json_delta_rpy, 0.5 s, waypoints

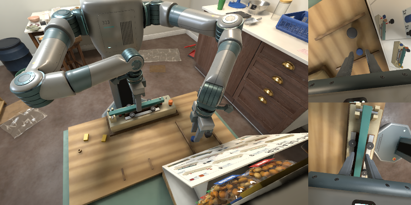R 476 -21 112, 0 0 -100, -100 0 0, 36. L 702 183 64, 0 0 -100, 96 -29 0, 40. Base. Camera 982 -131 688, -63 25 -73, 36 93 0

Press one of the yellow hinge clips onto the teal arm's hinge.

{"right": {"position": {"x": 0.1, "y": 0.1, "z": 25.5}, "rotation": {"roll": 0.0, "pitch": 0.1, "yaw": 0.0}, "grip": 0.39}, "left": {"position": {"x": 0.2, "y": -0.1, "z": -0.2}}}
